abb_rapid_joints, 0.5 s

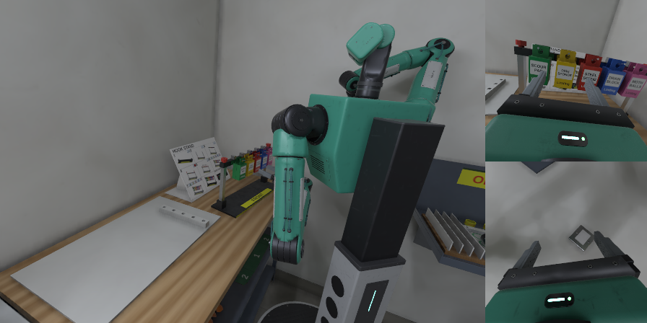R joints 155 34 -121 138 -69 114 -94, 361 -287 551, 25 -78 -58, 25 63 -74, 110. L joints -21 4 -38 123 -105 -75 -102, 395 187 221, 75 65 14, 66 -75 0, 80. Torso joints 795. Base. Camera -608 605 608, 91 -27 -31, -25 -96 9
T_ROB_R: MoveAbsJ [155.3,33.5,-120.8,137.7,-69.1,114.0,-94.0], vmax, fine, tool0;
T_ROB_R: g_MoveTo 110.0;
T_ROB_L: MoveAbsJ [-20.7,4.1,-38.5,122.5,-104.9,-75.0,-102.0], vmax, fine, tool0;
T_ROB_L: g_MoveTo 79.9;
Set_torso [794.6];
Set_base [0.0,0.0,0.0];

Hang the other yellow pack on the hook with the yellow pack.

T_ROB_R: MoveAbsJ [155.3,33.5,-120.8,137.6,-69.1,114.0,-94.1], vmax, fine, tool0;
T_ROB_L: MoveAbsJ [-21.8,5.2,-44.7,119.4,-118.2,-80.2,-97.4], vmax, fine, tool0;
